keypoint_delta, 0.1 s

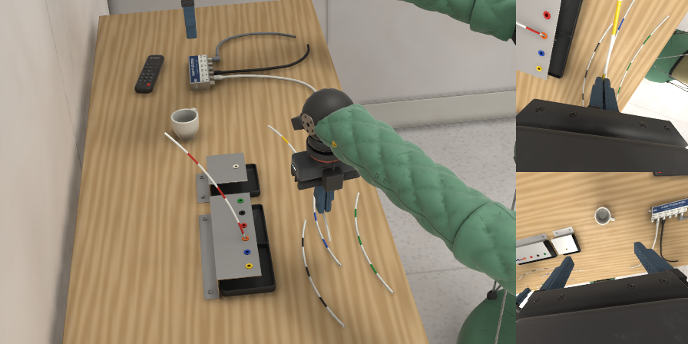R -179 802 1621, 0 100 0, -10 0 100, 110. L 70 969 1200, -4 99 13, 96 0 28, 2. Camera 1101, -3 60 80, 100 5 0

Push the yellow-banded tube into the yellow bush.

R500500500500500500500500500 L479490471480493532490493532
